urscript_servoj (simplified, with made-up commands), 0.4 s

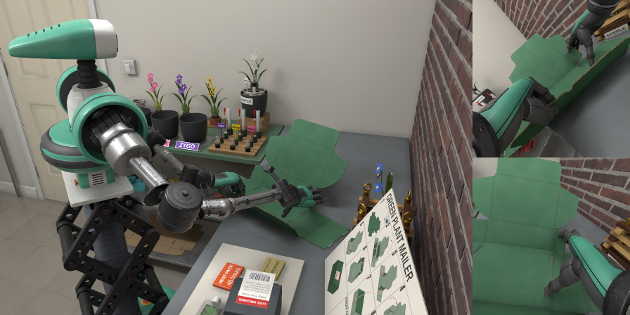R joints 28 63 -37 83 101 -34 -6, 545 -335 904, 9 50 -86, 99 4 12, 96, tips 0 -1 122, 21 130 107, 4 132 107, -12 131 104, -31 125 84. L joints 43 -11 -87 82 -22 -91 86, 408 -206 905, 41 -1 -91, -91 0 -41, 0, tips 16 -40 124, 21 -53 125, 4 -50 125, -12 -46 121, -28 -49 109. Torso joints 331. Base. Camera -122 -1234 1650, 40 80 -45, 88 -47 -4
right: servoj([0.4809, 1.1006, -0.6442, 1.4424, 1.7634, -0.5872, -0.1052])
right: rq_move(0)
right: set_thumb([0.000, -0.001, 0.122])
right: set_index([0.021, 0.130, 0.107])
right: set_middle([0.004, 0.132, 0.107])
right: set_ring([-0.012, 0.131, 0.104])
right: set_little([-0.031, 0.125, 0.084])
left: servoj([0.7516, -0.1848, -1.5122, 1.4241, -0.3770, -1.5811, 1.5081])
left: rq_move(255)
left: set_thumb([0.016, -0.040, 0.124])
left: set_index([0.021, -0.053, 0.125])
left: set_middle([0.004, -0.050, 0.125])
left: set_ring([-0.012, -0.046, 0.121])
left: set_little([-0.028, -0.049, 0.109])
set_torso([0.331])
set_base([0.000, 0.000, 0.0000])

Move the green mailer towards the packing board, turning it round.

right: servoj([0.3588, 1.1452, -0.6240, 1.6241, 1.2962, -0.4117, 0.4665])
right: set_index([0.019, 0.130, 0.107])
right: set_middle([0.006, 0.128, 0.109])
right: set_ring([-0.013, 0.130, 0.105])
right: set_little([-0.031, 0.125, 0.083])
left: servoj([0.7490, -0.1858, -1.5134, 1.4136, -0.3760, -1.5710, 1.5116])
left: set_thumb([0.014, -0.078, 0.102])
left: set_index([0.019, -0.029, 0.112])
left: set_middle([0.005, -0.039, 0.119])
left: set_ring([-0.011, -0.043, 0.119])
set_base([0.000, 0.000, 0.0004])
